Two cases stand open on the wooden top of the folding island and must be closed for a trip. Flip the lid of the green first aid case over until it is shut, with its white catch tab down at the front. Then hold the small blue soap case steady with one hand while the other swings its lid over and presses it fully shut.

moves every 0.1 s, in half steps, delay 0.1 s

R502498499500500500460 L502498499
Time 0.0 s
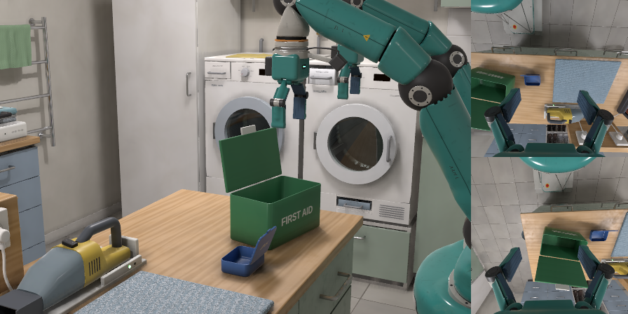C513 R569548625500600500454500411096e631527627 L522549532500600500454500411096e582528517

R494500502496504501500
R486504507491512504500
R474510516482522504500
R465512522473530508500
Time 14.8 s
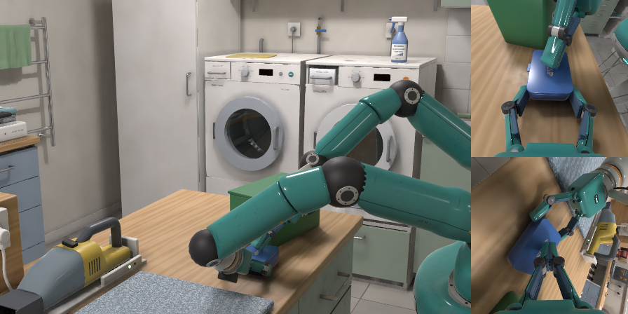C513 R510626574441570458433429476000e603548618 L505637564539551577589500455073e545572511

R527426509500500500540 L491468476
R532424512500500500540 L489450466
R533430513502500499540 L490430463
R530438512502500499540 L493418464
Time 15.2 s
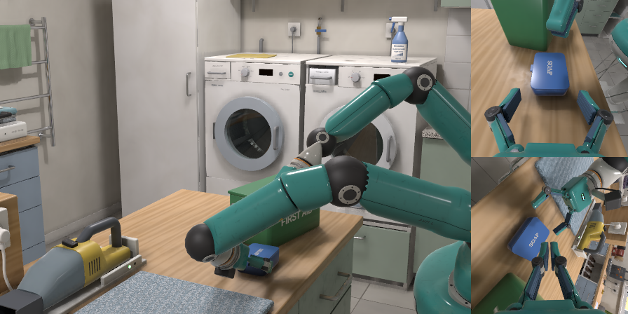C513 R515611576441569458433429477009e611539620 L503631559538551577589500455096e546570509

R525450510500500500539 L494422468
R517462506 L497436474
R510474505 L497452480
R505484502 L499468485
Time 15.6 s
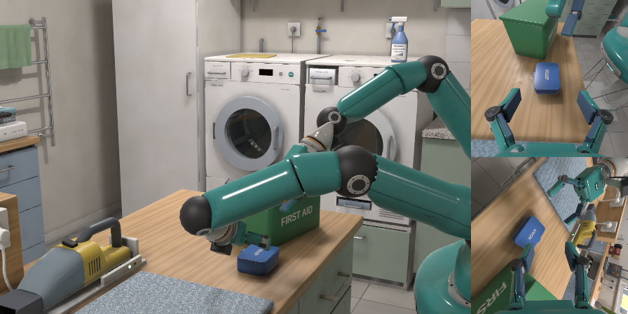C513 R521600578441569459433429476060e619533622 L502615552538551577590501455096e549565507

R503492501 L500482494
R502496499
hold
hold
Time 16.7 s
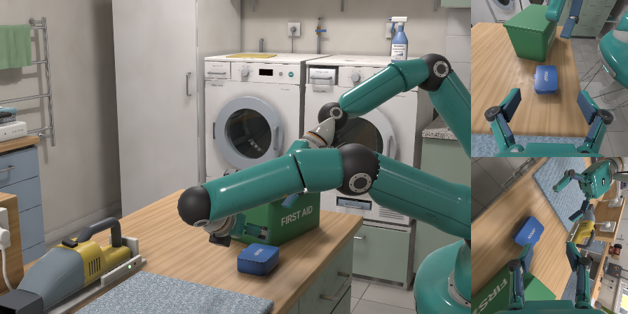C513 R521598579441570459433429476060e620533623 L501611550538551577589501455096e549565507

hold
hold
hold
hold
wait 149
done
